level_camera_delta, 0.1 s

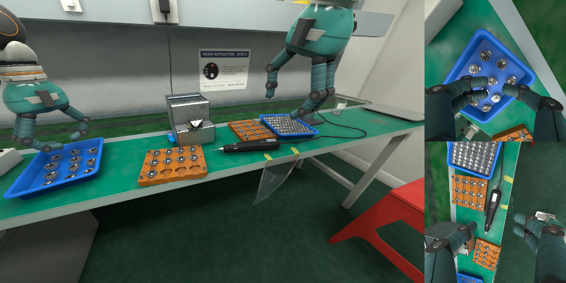R 153 82 300, -6 96 27, 47 26 -84, 63, tips 0 -41 146, 12 39 147, -12 39 146. L -362 191 299, 1 100 -1, 41 0 91, 21, tips 0 19 130, 12 -19 131, -12 -19 131. Base. Head -18 31. Camera 239, 0 52 85, 100 0 0

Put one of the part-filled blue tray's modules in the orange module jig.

R500500500500500500501t500500500i500500500m500500500 L499499501500482500501t500500500i500500500m500500500 E501500
